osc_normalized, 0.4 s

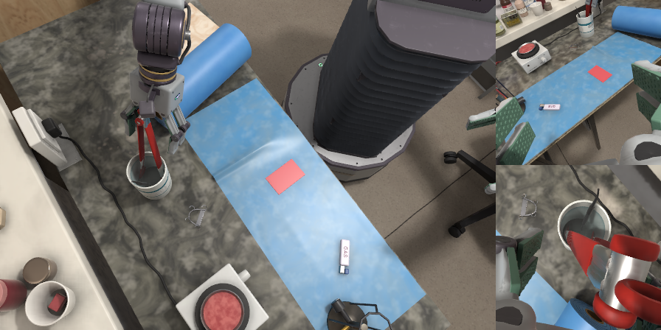R 589 -597 180, 39 -9 -92, -22 -97 0, 85. L 549 6 287, 23 -83 -50, -95 -30 7, 112. Camera 859 -395 847, -34 0 -94, -19 98 7

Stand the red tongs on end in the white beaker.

[-0.379, 0.102, 0.217, 0.000, 0.000, 0.000, -0.51, 0.000, 0.001, 0.000, 0.000, 0.000, 0.000, -1.00]
